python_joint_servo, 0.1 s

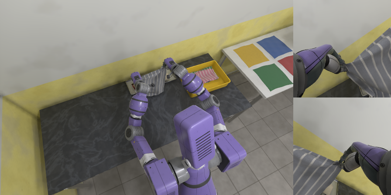R joints 97 27 -47 73 31 -65 33, 745 -176 348, 42 0 -91, 91 0 42, 0, tips 15 43 123, 21 56 126, 4 54 125, -12 49 122. L joints 90 9 -40 70 12 -69 36, 743 65 311, 42 0 -91, -91 0 -42, 0, tips 16 -39 125, 22 -52 126, 4 -48 126, -13 -47 122. Torso joints 462. Base. Camera 49 266 1308, 45 -19 -87, -38 -92 0
right.servo_j([1.698, 0.469, -0.825, 1.272, 0.536, -1.137, 0.574])
right.gripper.move(0.000)
right.move_thumb(0.015, 0.043, 0.123)
right.move_index(0.021, 0.056, 0.126)
right.move_middle(0.004, 0.054, 0.125)
right.move_ring(-0.012, 0.049, 0.122)
left.servo_j([1.575, 0.163, -0.696, 1.229, 0.202, -1.211, 0.620])
left.gripper.move(0.000)
left.move_thumb(0.016, -0.039, 0.125)
left.move_index(0.022, -0.052, 0.126)
left.move_middle(0.004, -0.048, 0.126)
left.move_ring(-0.013, -0.047, 0.122)
torso.move(0.462)
base.move(0.000, 0.000, 0.000)

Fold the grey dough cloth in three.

right.servo_j([1.624, 0.530, -0.817, 1.421, 0.529, -1.196, 0.627])
right.move_thumb(0.017, 0.059, 0.116)
right.move_index(0.020, 0.043, 0.120)
right.move_middle(0.004, 0.049, 0.122)
left.servo_j([1.496, 0.198, -0.698, 1.365, 0.190, -1.283, 0.649])
left.move_thumb(0.018, -0.064, 0.115)
left.move_index(0.019, -0.037, 0.120)
left.move_middle(0.005, -0.040, 0.122)
left.move_ring(-0.013, -0.048, 0.122)
